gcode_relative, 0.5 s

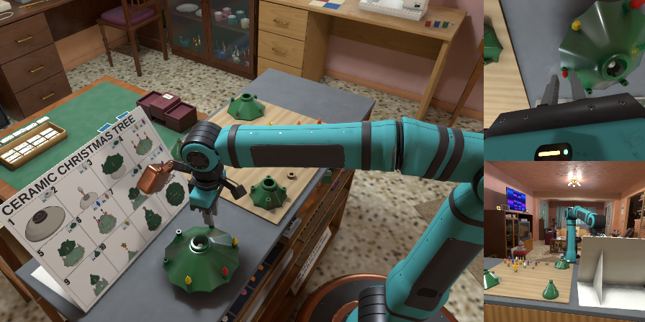R 541 86 94, 0 0 -100, -9 100 0, 22. Camera 227 590 812, 31 -67 -67, -91 -41 -1

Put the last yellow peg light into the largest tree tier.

G91 G1 X-20.6 Y-89.1 Z12.9 A0.1 B0.0 C4.7 S22.1
